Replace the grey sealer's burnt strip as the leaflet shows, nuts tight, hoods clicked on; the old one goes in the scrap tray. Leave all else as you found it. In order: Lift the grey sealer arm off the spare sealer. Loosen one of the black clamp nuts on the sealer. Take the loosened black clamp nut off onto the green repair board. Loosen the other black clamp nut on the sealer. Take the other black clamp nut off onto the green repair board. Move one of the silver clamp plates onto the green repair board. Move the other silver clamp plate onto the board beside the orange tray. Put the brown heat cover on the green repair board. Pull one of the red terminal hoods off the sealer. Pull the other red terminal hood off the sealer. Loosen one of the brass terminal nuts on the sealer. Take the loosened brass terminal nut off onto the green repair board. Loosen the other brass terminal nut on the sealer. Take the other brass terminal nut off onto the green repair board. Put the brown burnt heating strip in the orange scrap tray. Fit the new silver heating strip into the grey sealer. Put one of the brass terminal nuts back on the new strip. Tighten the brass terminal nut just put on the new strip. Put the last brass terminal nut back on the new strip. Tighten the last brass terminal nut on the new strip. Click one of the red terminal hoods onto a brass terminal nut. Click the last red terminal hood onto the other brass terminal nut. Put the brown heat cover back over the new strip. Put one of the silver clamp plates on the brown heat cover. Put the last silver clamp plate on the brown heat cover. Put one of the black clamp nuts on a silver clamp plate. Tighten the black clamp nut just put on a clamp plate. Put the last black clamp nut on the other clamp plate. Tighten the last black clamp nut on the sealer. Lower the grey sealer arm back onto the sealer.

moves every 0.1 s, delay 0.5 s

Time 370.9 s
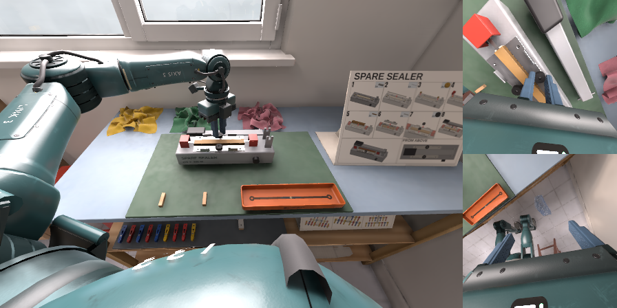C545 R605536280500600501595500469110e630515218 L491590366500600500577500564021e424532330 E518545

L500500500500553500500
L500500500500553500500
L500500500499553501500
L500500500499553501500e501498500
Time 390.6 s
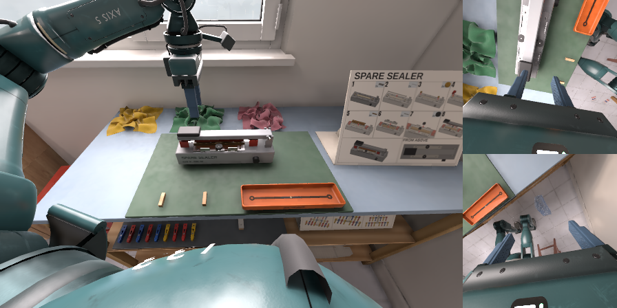C545 R605536280500600501595500469110e630515218 L479555348500600500503500400048e411522322 E518545

done
